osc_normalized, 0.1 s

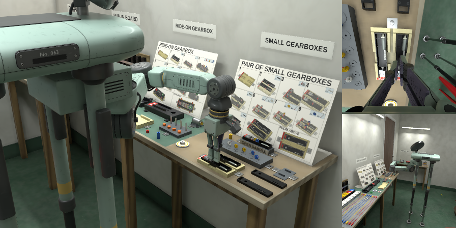R 543 -106 43, -1 3 -100, -100 -5 1, 3. Base. Camera -261 -836 628, 59 71 -37, 77 -64 -1

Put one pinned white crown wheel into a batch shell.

[0.000, 0.010, 0.042, 0.000, 0.000, 0.000, 0.83, 0.000, 0.000, 0.000]
